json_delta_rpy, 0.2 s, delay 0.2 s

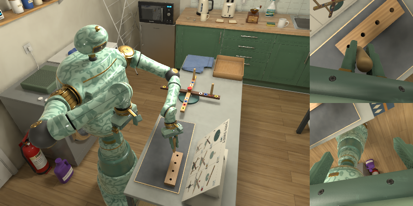R 370 -225 442, 0 0 -100, 0 -100 0, 110. L 480 19 144, 33 -25 -91, -62 -78 -1, 17. Base. Camera 809 -682 1127, -41 64 -65, 86 52 -3

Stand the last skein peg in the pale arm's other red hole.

{"left": {"position": {"x": -17.5, "y": 45.0, "z": 3.7}, "grip": 0.00}}
